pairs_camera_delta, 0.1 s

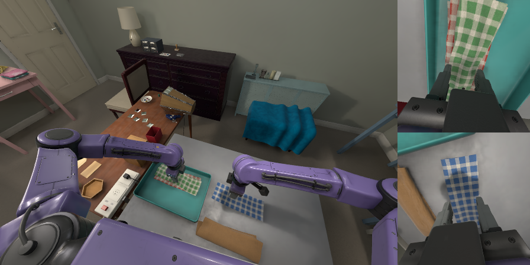R 160 259 600, 0 67 75, 39 -69 61, 48. L -110 225 697, 0 66 75, -35 71 -62, 48. Base. Camera 729, 0 -66 -75

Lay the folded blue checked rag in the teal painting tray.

R: position x=+19 y=+6 z=-5 | L: position x=+31 y=-10 z=-24 rotation rx=-0.1 ry=-0.1 rz=+0.1 | base forward=+0 left=+0 turn_left=+0.0
